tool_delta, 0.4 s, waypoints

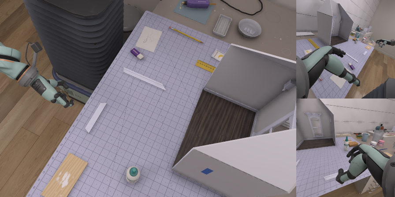R -174 676 337, 65 73 24, 43 -9 -90, 29, tips 13 10 92, 13 67 92, 5 36 63. L 84 631 793, -72 51 -46, -56 -5 83, 81, tips 13 10 103, 18 -89 104, 3 -89 105. Camera 834, 9 89 44, 100 -10 0

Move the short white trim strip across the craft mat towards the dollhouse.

R474515575534485463493t500504499i501495499m500500500 L500500500
